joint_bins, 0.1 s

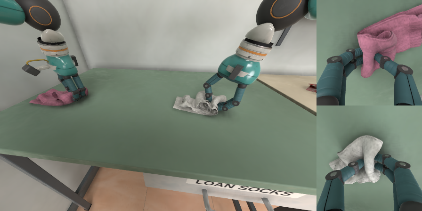R joints 86 54 -85 95 -94 61 3, 512 -132 165, 12 18 -98, -53 -82 -22, 19, tips 0 -19 144, 12 16 147, -12 19 147. L joints 67 71 -66 95 -108 80 108, 494 379 163, 9 19 -98, 38 90 21, 21, tips 0 20 145, 12 -19 147, -12 -17 147. Torso joints 472. Base. Head 9 36. Camera 193 12 360, 81 12 -58, 15 -99 0

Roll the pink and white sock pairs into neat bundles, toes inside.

128 127 128 126 128 128 127 26 128 129 128 128 126 128 128 127 128 128 128 128 127 128 128 127 25 128 126 128 128 128 128 128 129 128 128 128 128 128 128 128
